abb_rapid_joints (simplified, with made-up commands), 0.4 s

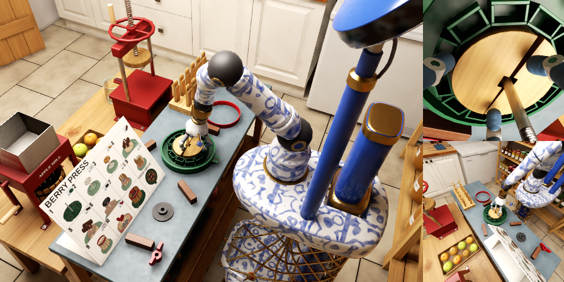R joints -31 38 -42 131 77 27 -77, 447 -32 73, 19 1 -98, 98 4 19, 78, tips 0 -51 146, 38 23 147, -39 23 147. Torso joints 579. Base. Camera -25 831 1164, 28 -62 -74, -91 -42 1
MoveAbsJ [-31.0,38.2,-42.3,131.0,77.0,26.6,-76.9], v10, fine, tool0;
g_MoveTo 77.8;
Set_thumb [0.0,-50.6,146.5];
Set_index [38.3,22.7,146.7];
Set_middle [-39.1,23.2,146.9];
Set_torso [578.9];
Set_base [0.0,0.0,0.0];

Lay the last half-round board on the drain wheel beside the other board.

MoveAbsJ [-31.0,38.2,-42.3,131.0,76.9,26.6,-76.9], v10, fine, tool0;
g_MoveTo 88.5;
Set_thumb [0.0,-51.1,146.5];
Set_index [44.3,25.7,146.7];
Set_middle [-44.1,26.2,146.9];
Set_base [0.1,0.1,0.0];
